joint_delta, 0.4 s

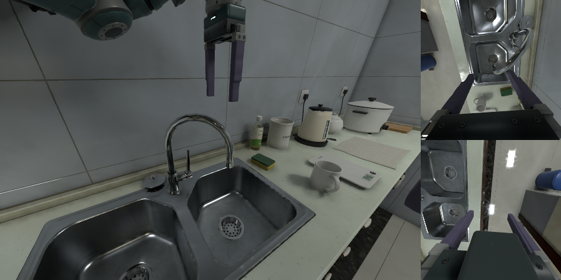R joints 93 5 -80 92 94 -100 88, 294 22 1132, 0 0 -100, 0 -100 0, 80. L joints 82 67 -58 93 88 -115 25, 327 350 1162, 0 0 -100, 0 100 0, 80. Torso joints 680. Camera 146 80 1198, 45 79 -42, 87 -50 0

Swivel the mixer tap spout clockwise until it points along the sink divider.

R499500499500499501500500 L503498475476500516442500 T501
